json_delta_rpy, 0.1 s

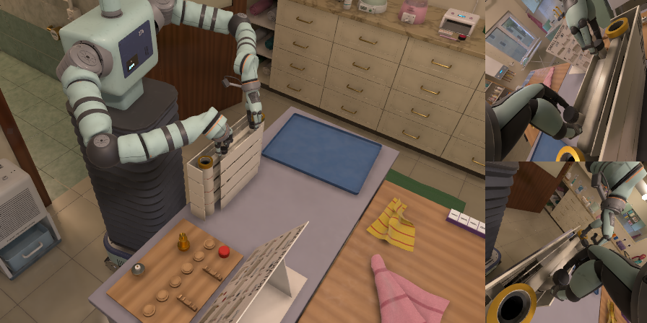R 453 -149 1100, 0 -1 -100, 12 99 -1, 22, tips 13 16 104, 12 63 105, 6 37 62. L 494 14 1100, 0 1 -100, -71 70 1, 22, tips 13 -15 105, 13 -63 105, 5 -36 61. Base. Camera 821 -1034 1968, -23 68 -69, 93 36 4

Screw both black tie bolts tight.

{"right": {"position": {"x": -0.6, "y": 0.0, "z": 0.3}, "rotation": {"roll": 0.0, "pitch": 0.1, "yaw": 12.0}}, "left": {"position": {"x": 0.5, "y": -0.5, "z": 0.1}, "rotation": {"roll": 0.0, "pitch": 0.1, "yaw": 12.2}, "grip": 0.26}}
